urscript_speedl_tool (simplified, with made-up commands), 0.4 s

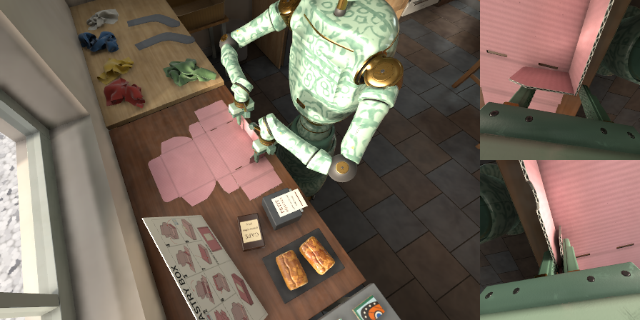R -27 916 758, -5 100 -3, -87 -6 -49, 11. L 76 914 558, -4 100 -2, 86 5 50, 72. Base. Camera 950, -3 86 51, 100 4 0

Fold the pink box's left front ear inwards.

right: speedl(in_tool([0.000, 0.000, 0.000, 0.00, 0.00, 0.00]), a=5)
right: rq_move(254)
left: speedl(in_tool([0.135, 0.022, 0.005, 0.00, 0.00, 0.00]), a=5)
left: rq_move(88)
set_base([0.000, 0.000, 0.000])
